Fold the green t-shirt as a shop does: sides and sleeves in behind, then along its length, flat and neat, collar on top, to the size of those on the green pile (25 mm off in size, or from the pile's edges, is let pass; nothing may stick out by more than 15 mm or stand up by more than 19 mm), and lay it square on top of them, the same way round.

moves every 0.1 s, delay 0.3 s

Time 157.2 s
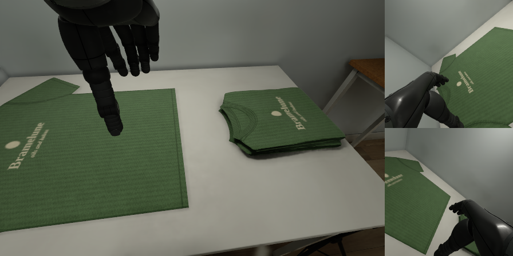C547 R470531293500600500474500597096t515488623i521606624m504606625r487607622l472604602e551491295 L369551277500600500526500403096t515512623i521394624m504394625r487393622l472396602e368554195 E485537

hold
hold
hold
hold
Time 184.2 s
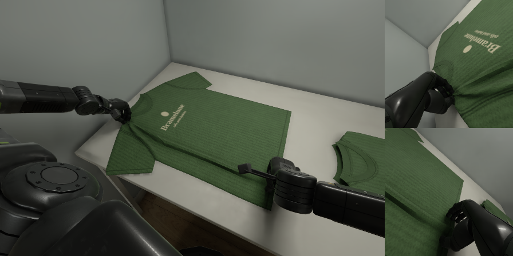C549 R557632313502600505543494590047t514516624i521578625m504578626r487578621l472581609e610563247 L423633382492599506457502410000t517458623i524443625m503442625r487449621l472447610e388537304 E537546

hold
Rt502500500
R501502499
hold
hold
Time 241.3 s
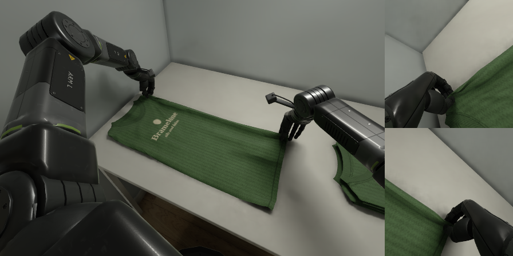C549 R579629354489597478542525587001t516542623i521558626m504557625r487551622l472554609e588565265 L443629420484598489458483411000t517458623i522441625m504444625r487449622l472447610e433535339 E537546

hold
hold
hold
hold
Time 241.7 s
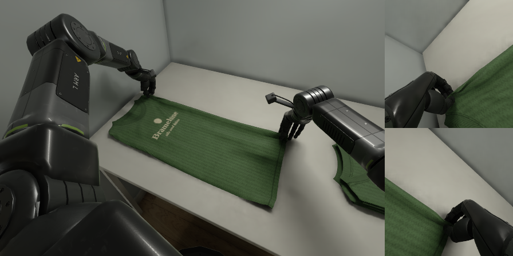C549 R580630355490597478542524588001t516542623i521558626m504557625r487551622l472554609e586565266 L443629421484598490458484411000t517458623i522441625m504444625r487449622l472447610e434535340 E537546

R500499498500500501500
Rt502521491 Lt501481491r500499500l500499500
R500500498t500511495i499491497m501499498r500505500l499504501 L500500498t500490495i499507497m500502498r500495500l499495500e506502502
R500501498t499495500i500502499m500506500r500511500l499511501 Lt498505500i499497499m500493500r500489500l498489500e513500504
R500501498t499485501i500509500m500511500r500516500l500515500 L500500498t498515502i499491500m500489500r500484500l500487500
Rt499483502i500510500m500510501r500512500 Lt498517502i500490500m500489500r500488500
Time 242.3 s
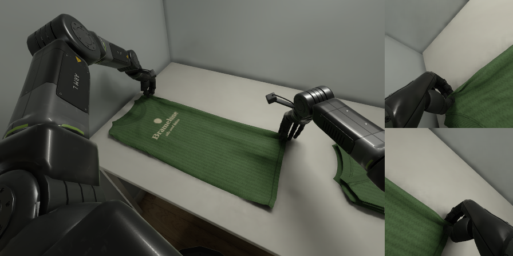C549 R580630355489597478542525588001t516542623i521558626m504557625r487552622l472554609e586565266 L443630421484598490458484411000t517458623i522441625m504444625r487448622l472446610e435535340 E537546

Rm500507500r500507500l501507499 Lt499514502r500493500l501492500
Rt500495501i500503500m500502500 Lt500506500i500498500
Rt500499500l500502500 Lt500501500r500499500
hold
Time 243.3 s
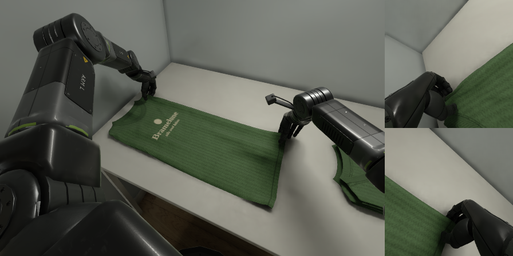C549 R580630355489597478542525587028t515525625i521568625m504568625r487568622l472571609e586565266 L443630421484598490458484411027t515475624i521432625m504432625r487432622l472430610e438535341 E537546

R502483500502500499500e504489501 L501483499502500499500
R501481500502500498500 L501482499
R501480499502500498500 L501481498502500499500
R499480498504500498500 L502480497502500499500
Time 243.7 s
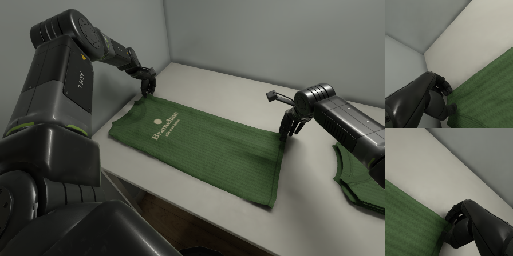C549 R580627355490597479542523588028t515525625i521568625m504568625r487568622l472571609e587564266 L443627422484598491458485411027t515475624i521432625m504432625r487432622l472430610e438532340 E537546

R499480496505500498500 L502480495503500498500
R497480494506500498500 L503479493504500498500
R496480492506500497500 L504479491504500498500
R494480490506500497500 L505479489504500498500
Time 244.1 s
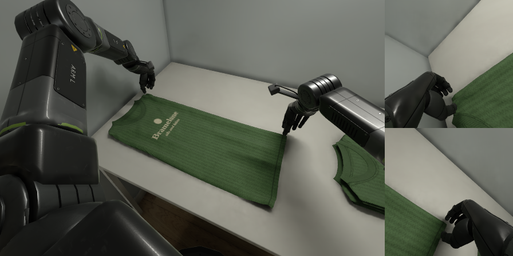C549 R580618356493598484542518589028t515525625i521568625m504568625r487568622l472571609e592558263 L444619422486599494458488410027t515475624i521432625m504432625r487432622l472430610e435525338 E537546

R493478488506500497500 L506478487504500498500
R492480488506500498500 L506480486504500499500
R493483489505500498500 L506482487503500499500
R494487490504500498500 L505486489502500499500
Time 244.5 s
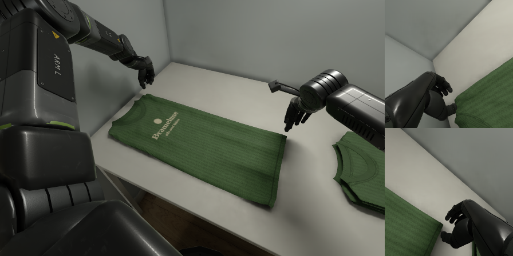C549 R578611353497600492543509590028t515525625i521568625m504568625r487568622l472571609e598554259 L446611419489599500457495410027t515475624i521432625m504432625r487432622l472430610e432516333 E537546

R495490492e505492495 L504489492502500499500
R497493495502499499500 L503493494
hold
R500499498500500500500
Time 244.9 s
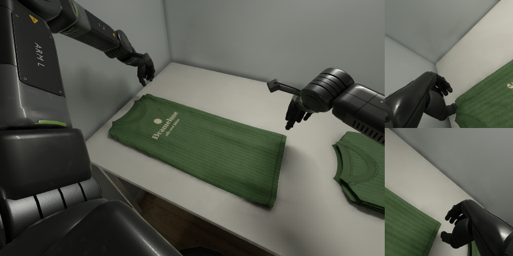C549 R576605350500600499543501590028t515525625i521568625m504568625r487568622l472571609e602552257 L448605415491599504457499410027t515475624i521432625m504432625r487432622l472430610e431509330 E537546

hold
hold
E498501
E487502
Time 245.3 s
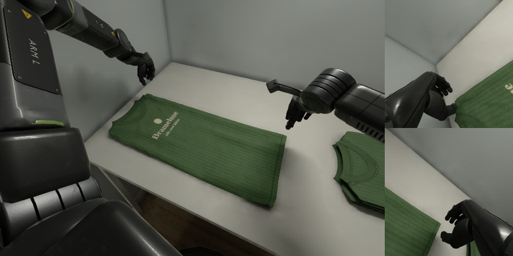C549 R575604349500600500543500590028t515525625i521568625m504568625r487568622l472571609e602551256 L448604414491599504457500410027t515475624i521432625m504432625r487432622l472430610e431509329 E537546

E465503
E437505
E408507
E382509
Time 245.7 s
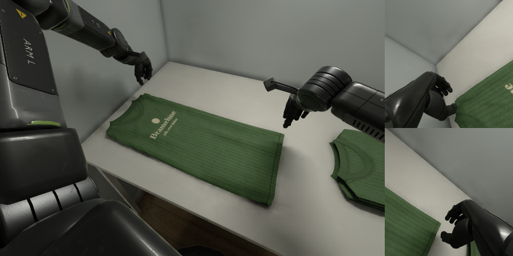C549 R569603353500600500538500592028t515525625i521568625m504568625r487568622l472571609e601551261 L439603411491599504462500408027t515475624i521432625m504432625r487432622l472430610e426508325 E534546

E360511
E343512
E334513
E331513
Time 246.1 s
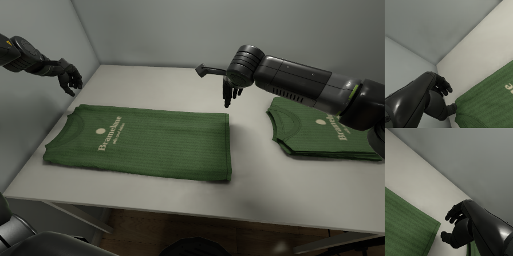C552 R507602371501600500493500600028t515525625i521568625m504568625r487568622l472571609e576550303 L364603365490599499507500400027t515475624i521432625m504432625r487432622l472430610e391508283 E508548

L501498499 E334513
E344513
E360511
E383510
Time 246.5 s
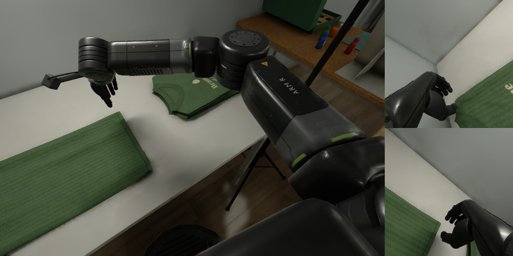C554 R411602340501600500429500570028t515525625i521568625m504568625r487568622l472571609e508549335 L308602242493599493571500430027t515475624i521432625m504432625r487432622l472430610e382507198 E466551

E409507
E439505
hold
hold
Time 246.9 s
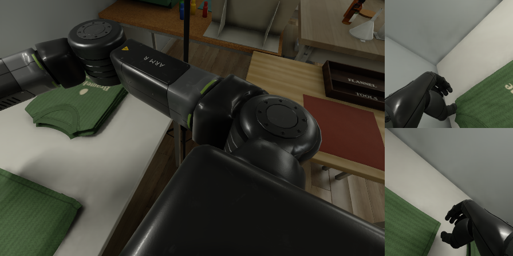C555 R367601278500600500403500523028t515525625i521568625m504568625r487568622l472571609e452549324 L330601141498599490597500477027t515475624i521432625m504432625r487432622l472430610e417506141 E435554

hold
hold
hold
hold
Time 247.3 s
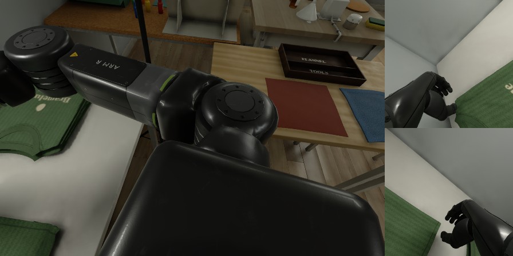C556 R362601263500600500401500512028t515525625i521568625m504568625r487568622l472571609e442548318 L341601122499599490599500488027t515475624i521432625m504432625r487432622l472430610e427506133 E429554

hold
E506501
E526506
E557514
E592523
E619530
E635534
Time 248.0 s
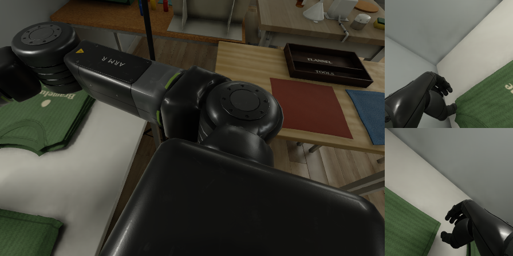C557 R366601276500600500402500521028t515525625i521568625m504568625r487568622l472571609e450548324 L332601137498599490598500480027t515475624i521432625m504432625r487432622l472430610e419506140 E434556

E637535
E625531
E600525
E565516
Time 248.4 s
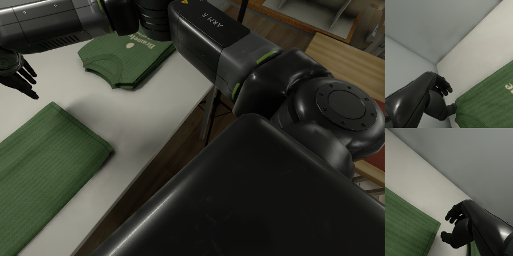C566 R408598342501600500427500568028t515525625i521568625m504568625r487568622l472571609e505545340 L308598241493599493573500432027t515475624i521432625m504432625r487432622l472430610e383503198 E465564

hold
hold
hold
hold
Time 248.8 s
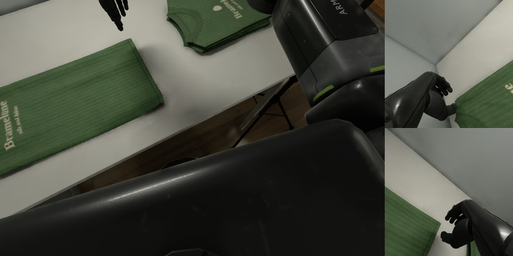C572 R450597369501600500455500589028t515525625i521568625m504568625r487568622l472571609e541544334 L322597308491599495546500411027t515475624i521432625m504432625r487432622l472430610e378502242 E485568

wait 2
R502498498499498500500i500501500m500501500r500501500l500501500 L503498499500501500500t500501500i500498500m500498500r500498500l501498500
R502497495499496500500t500494500i500506500m500506500r500507500l500506500 L506497498500502500500t500507500i500492500m500492500r500492500l501493500
R502496492498493501500t500488500i500512500m500512500r500512500l501510500 L509495497500503499500t500513500i500487500m500487500r500488500l500487500
R503496489497491501500t500483500i500516500m500516500r500516500l500516500 L511495496500503499500t500517500i500484500m500483500r500487500l500484499
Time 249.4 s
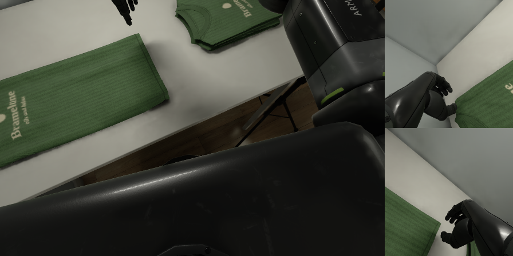C572 R452597370501600500456500590028t515525625i521568625m504568625r487568622l472571609e542544333 L323597311491599496544500410027t515475624i521432625m504432625r487432622l472430610e378502244 E486569

R504495487496489501500t500485500i500514500m500514500r500514500l501511500 L514494495500504499500t500514500i500487500m500487500r500487500l500487499
R503494485496487501500 L516493495500504499500
R503494485495486501500 L517492494501505499500
R503494484495486501500l500501500 L517493494500505499500
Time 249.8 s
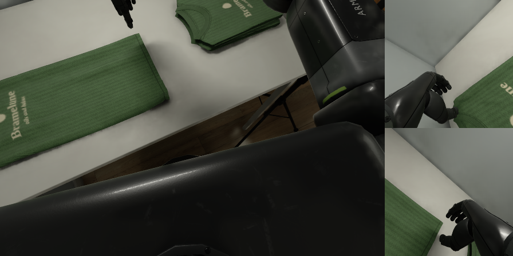C572 R453596367500600497447503585054t515513625i521582626m504582625r487582622l472584610e546544334 L326595310492600496541500409056t515488624i521418625m504417625r487419622l472414609e379500241 E486569

R503494484495486501500 L517493494500505499500
R504494484495486500500l500501500 L517493495500505499500
R504494484495485500500l500502500 L517493495500505499500
R504494484495485501500e505499500 L517493494500505499500
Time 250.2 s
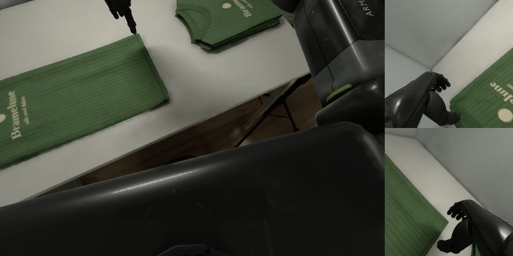C572 R454593360500600490431507572067t515506625i521587626m504587625r487588622l473588609e550545334 L332593308493600497534499406066t515494624i521413625m504413625r487412622l472410609e379496237 E486569

R503494484495486501500 L517492494500505499500
R503494484495486501500 L517492494500505499500
R503494483495486501500 L517493495500505499500
R503495484495486501500 L517493495500505499500
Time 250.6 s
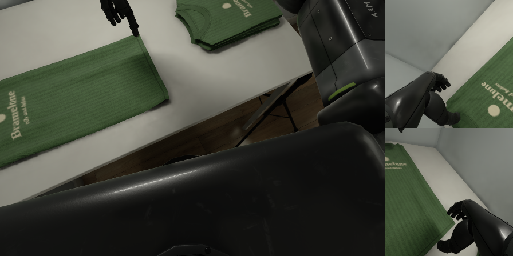C572 R455592354503599484418511556067t515506625i521587626m504587625r487588622l473589609e552545334 L339591306494600497528499404067t515494624i521413625m504413625r487412622l473410609e381494232 E486569

R503494484495486501500 L517493495500505499500
R503494484495485500500 L517493494501505499500
R503494484495485501500 L517493494501505499500
R503495484495486501500 L517493494500505499500
